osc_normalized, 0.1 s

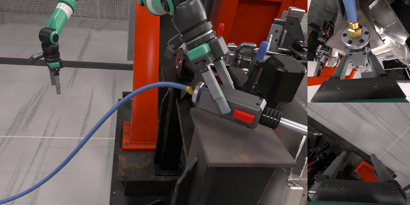R 273 -27 956, 0 0 -100, -9 -100 0, 80. L 159 784 1294, -21 60 -77, -94 -33 0, 52. Base. Camera 590 1020 1571, -56 -62 -54, -78 62 9

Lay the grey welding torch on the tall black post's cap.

[0.000, 0.000, 0.000, 0.000, 0.000, 0.000, -1.00, 0.000, 0.000, 0.000, 0.000, 0.000, 0.000, -0.05, 0.000, 0.000, 0.000]
